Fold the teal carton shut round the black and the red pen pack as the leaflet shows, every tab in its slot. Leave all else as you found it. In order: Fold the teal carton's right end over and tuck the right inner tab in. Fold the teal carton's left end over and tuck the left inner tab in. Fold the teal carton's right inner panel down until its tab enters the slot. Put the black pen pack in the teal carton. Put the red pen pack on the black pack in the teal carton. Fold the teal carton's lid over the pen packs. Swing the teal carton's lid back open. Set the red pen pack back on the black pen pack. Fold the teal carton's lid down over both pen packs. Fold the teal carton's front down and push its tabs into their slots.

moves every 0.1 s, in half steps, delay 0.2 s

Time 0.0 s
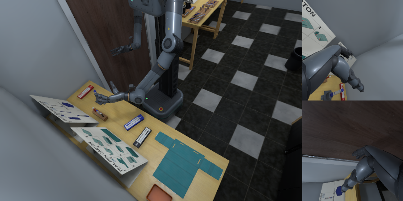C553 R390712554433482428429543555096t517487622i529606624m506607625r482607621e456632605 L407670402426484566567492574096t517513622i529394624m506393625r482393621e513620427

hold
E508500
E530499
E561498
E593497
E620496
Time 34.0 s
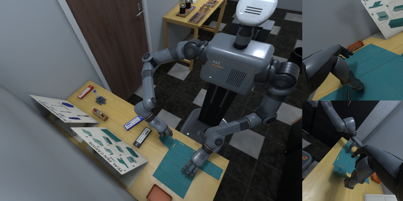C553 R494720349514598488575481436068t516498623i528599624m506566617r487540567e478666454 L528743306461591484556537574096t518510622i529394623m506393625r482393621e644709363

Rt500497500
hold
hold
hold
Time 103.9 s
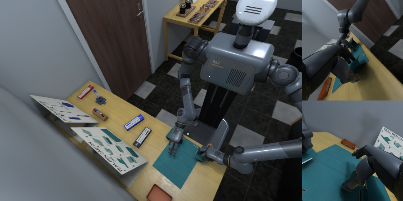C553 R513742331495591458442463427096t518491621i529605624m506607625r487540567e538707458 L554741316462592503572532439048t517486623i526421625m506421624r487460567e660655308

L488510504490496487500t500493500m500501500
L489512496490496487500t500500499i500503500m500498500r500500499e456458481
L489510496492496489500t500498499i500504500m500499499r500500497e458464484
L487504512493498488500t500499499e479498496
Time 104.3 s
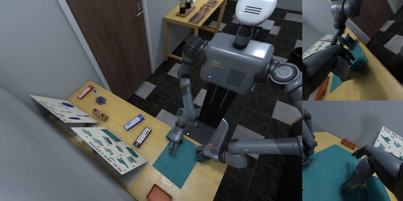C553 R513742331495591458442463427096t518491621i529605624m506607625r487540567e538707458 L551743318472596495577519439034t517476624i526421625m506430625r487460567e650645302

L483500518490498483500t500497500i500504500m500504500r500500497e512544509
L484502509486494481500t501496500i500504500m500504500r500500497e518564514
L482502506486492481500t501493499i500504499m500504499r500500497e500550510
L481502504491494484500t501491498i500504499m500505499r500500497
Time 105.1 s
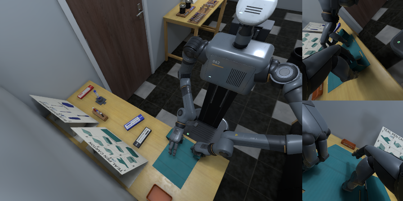C553 R513742331495591458442463427096t517491621i529605624m506607625r487540567e538707458 L547744321494598480581493442029t517476623i526430624m506431624r487459560e644652302

L498502491514502492500r500499498
L498502494510500493500
L496504495505500496500
hold
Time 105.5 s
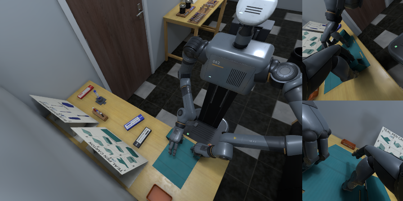C553 R513742331495591458442463427096t517491622i529605624m506607625r487540567e538707458 L547744321498599489581495441027t517474623i526431624m506431624r487458558e640647300

hold
L498504497
L499502496
hold
hold
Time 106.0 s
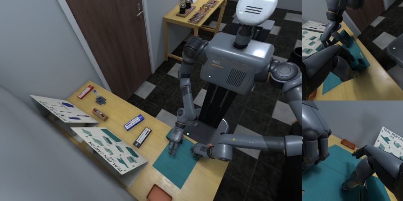C553 R513742331495591458442463428096t517491622i529605624m506607625r487540567e538707458 L547744321499600491581495441027t517474623i526431624m506432624r486458557e639647300

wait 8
Rt503500500
hold
hold
Rr500501500
hold
L493502500
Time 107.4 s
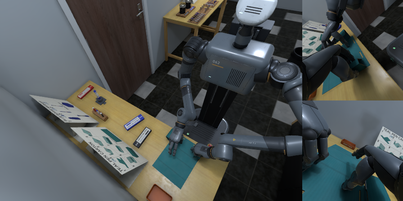C553 R513742331495591458442463427096t517491622i529605624m506607625r487540567e538707458 L547744320499600491581495441026t517474623i526431624m506431624r486458557e640647300

L488502504
Rr500499500 L488500504
L490500503
L493502500t499489497i500502499m500503500
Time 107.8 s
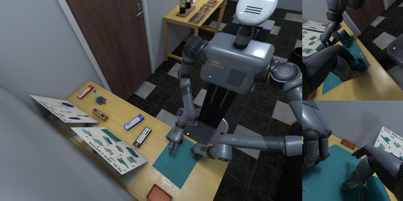C553 R513742331495591458442463427096t517491622i529605624m506607625r487541567e538707458 L547744321500600491581495441026t517474623i525432624m506432624r486458557e639647300

L498502497m500502500
L501502494
L502502493t500488498i500503500m500504500
L501502494
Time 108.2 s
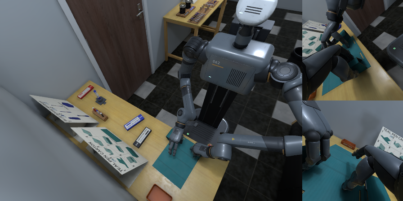C553 R513742331495591458442463427096t517491622i529605624m506607625r487540567e538707458 L546744321500600491581495441025t517474623i525432624m506432624r486458557e639647300

L499504496i500504499m500505499
L499504496t500488497i500505499m500506499
hold
hold
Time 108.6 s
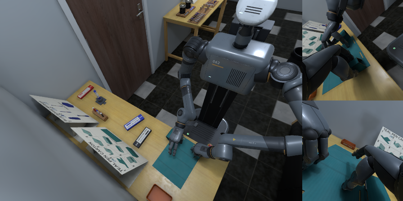C553 R513742331495591458442463427096t517491622i529605624m506607625r487540567e538707458 L547744321499600491581495441024t517472623i525432624m506432624r486458557e639647300

hold
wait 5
Rr500501500
hold
hold
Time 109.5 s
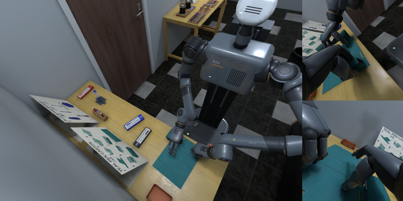C553 R513742331495591458442463428096t517491622i529605624m506607625r487540567e538707458 L547744320499600491581495441021t517472623i525434624m506434624r486458557e640647300

Rr500499500
L494502499t500487496
L490500503
L486498505
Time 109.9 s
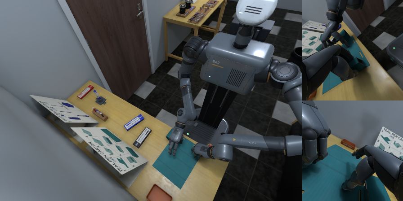C553 R513742331495591458442463428096t517491622i529605624m506607625r487541567e538707458 L547744320499600491581495441021t517472623i525434624m506434624r486458557e640647300

hold
hold
L498498497t500486496i500503499m500505499
L499500496
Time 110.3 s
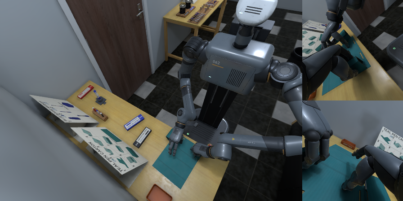C553 R513742331495591458442463427096t517491622i529605624m506607625r487540567e538707458 L546744321500600491581495441020t517471623i525435624m506435624r486458557e639647300

L501500494i500503500
Lt501490498m500505499
L498500497i500503500
Li500503499m500505498
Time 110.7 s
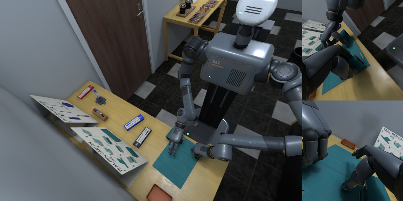C553 R513742331495591458442463427096t517491622i529605624m506607625r487540567e538707458 L547744320500600491581495441013t516466622i525437623m506436624r486458557e639647300

Lt500494499i500502500m500504499
Lt500497499i500500501m500503499
Lt500498500i500499501m500502500
Rr500501500 Lt500499500i500498500m500501500r500500501
